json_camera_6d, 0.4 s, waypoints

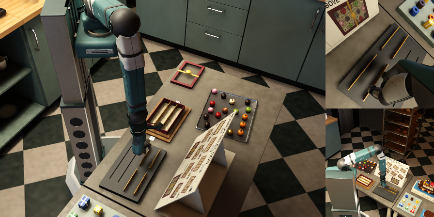R -72 168 1470, 28 18 94, -40 91 -6, 0, tips 30 45 121, 20 38 69, 5 48 120. Base. Camera 1231, 2 -70 -71
{"arm": {"position": [-0.072, 0.168, 1.470], "rotation": [0.874, 0.360, -0.325, -0.399, 0.915, -0.061], "gripper": 0.000, "thumb": [0.030, 0.045, 0.121], "index": [0.020, 0.038, 0.069], "middle": [0.005, 0.048, 0.120]}, "base": [0.000, 0.000, 0.000]}

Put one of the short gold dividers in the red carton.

{"arm": {"position": [-0.074, 0.173, 1.465], "rotation": [0.881, 0.350, -0.318, -0.390, 0.918, -0.070], "gripper": 0.000, "thumb": [0.030, 0.045, 0.121], "index": [0.020, 0.037, 0.069], "middle": [0.005, 0.049, 0.121]}, "base": [0.000, 0.000, 0.000]}
